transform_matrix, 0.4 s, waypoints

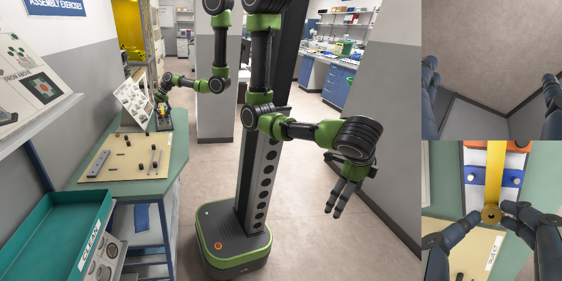R 372 -439 100, -1 0 -100, -99 -14 1, 23, tips 0 -21 145, 12 19 147, -12 19 146. L -60 576 209, -4 6 -100, -95 -33 2, 126, tips 0 75 145, 12 -74 147, -12 -74 147. Base. Camera 447 871 649, -26 -82 -51, -96 29 2
right matrix: 0.144 -0.989 -0.012 0.372 -0.990 -0.144 -0.003 -0.439 0.002 0.013 -1.000 0.100; gripper: 0.023; thumb: 0.000 -0.021 0.145; index: 0.012 0.019 0.147; middle: -0.012 0.019 0.146
left matrix: 0.323 -0.945 -0.043 -0.060 -0.944 -0.326 0.059 0.576 -0.069 0.022 -0.997 0.209; gripper: 0.126; thumb: 0.000 0.075 0.145; index: 0.012 -0.074 0.147; middle: -0.012 -0.074 0.147
base: 0.000 0.000 0.000

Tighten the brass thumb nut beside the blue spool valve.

right matrix: 0.917 -0.400 0.001 0.373 -0.400 -0.917 0.001 -0.439 0.001 -0.001 -1.000 0.101; gripper: 0.025; index: 0.012 0.021 0.147
left matrix: 0.324 -0.945 -0.043 -0.059 -0.944 -0.326 0.060 0.576 -0.070 0.021 -0.997 0.209
